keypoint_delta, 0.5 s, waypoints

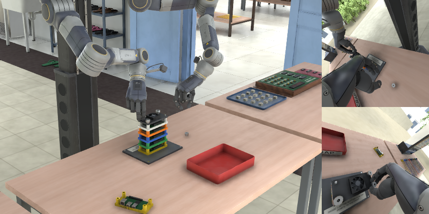R -68 726 1735, 0 100 0, 0 0 -100, 12, tips 15 31 124, 24 57 125, 6 59 125, -10 40 66, -22 39 60. L 109 741 1895, 0 100 0, 94 0 33, 22, tips 15 -28 124, 24 -65 125, 6 -65 125, -10 -40 66, -22 -39 60. Base. Camera 1686, 0 37 93, 100 -1 0

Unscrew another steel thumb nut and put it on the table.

R501499501488500483513500515t500511497i499497499m499494498r500500495l502500495 L500500501496500498505500501t500500500i500500500m500500500r500500500l500500499 B500500500
